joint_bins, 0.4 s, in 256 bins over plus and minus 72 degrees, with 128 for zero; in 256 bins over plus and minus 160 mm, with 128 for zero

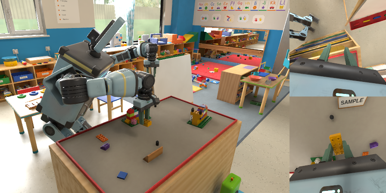R joints 149 59 -114 108 -76 87 76, 485 -324 118, 1 -1 -100, -51 -86 0, 30. L joints 131 59 -81 114 103 -104 -11, 450 292 165, 0 0 -100, 93 38 0, 42. Torso joints 368. Base. Camera 595 -1167 598, -12 92 -38, 99 14 2

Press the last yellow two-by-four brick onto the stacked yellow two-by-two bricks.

129 108 131 134 135 122 157 0 128 128 128 128 128 128 128 98 128 128 128 128
